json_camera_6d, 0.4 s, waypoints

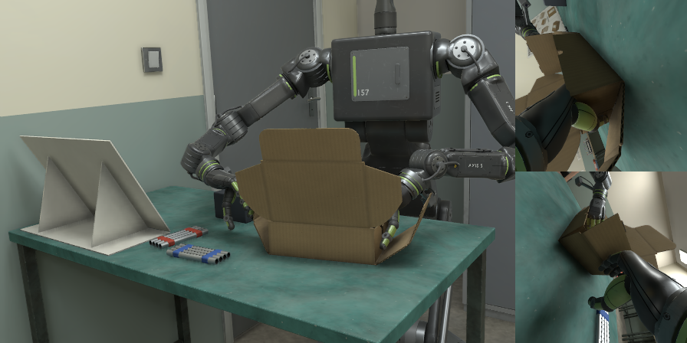R -33 114 1207, 16 92 -36, 80 -33 -49, 59, tips 15 10 124, 21 84 125, 4 84 125, -12 85 122, -28 87 109. L 252 155 1090, -22 77 -59, 88 -11 -47, 0, tips 12 -34 125, 22 -47 125, 5 -46 125, -12 -45 121, -27 -49 109. Base. Camera 399, -6 -98 -19
{"right": {"position": [-0.033, 0.114, 1.207], "rotation": [0.573, 0.206, 0.794, 0.803, -0.335, -0.493], "gripper": 0.059, "thumb": [0.015, 0.010, 0.124], "index": [0.021, 0.084, 0.125], "middle": [0.004, 0.084, 0.125], "ring": [-0.012, 0.085, 0.122], "little": [-0.028, 0.087, 0.109]}, "left": {"position": [0.252, 0.155, 1.090], "rotation": [0.423, 0.624, 0.657, 0.878, -0.105, -0.466], "gripper": 0.000, "thumb": [0.012, -0.034, 0.125], "index": [0.022, -0.047, 0.125], "middle": [0.005, -0.046, 0.125], "ring": [-0.012, -0.045, 0.121], "little": [-0.027, -0.049, 0.109]}, "base": [0.000, 0.000, 0.000]}

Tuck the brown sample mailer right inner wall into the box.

{"right": {"position": [0.013, 0.085, 1.180], "rotation": [0.615, 0.322, 0.720, 0.778, -0.394, -0.489], "gripper": 0.060, "thumb": [0.015, 0.010, 0.124], "index": [0.021, 0.084, 0.125], "middle": [0.004, 0.085, 0.125], "ring": [-0.013, 0.084, 0.122], "little": [-0.028, 0.086, 0.109]}, "left": {"position": [0.255, 0.169, 1.094], "rotation": [0.426, 0.635, 0.645, 0.876, -0.112, -0.469], "gripper": 0.000, "thumb": [0.017, -0.051, 0.119], "index": [0.020, -0.039, 0.121], "middle": [0.004, -0.044, 0.123], "ring": [-0.012, -0.045, 0.120], "little": [-0.027, -0.049, 0.109]}, "base": [0.000, 0.000, 0.000]}
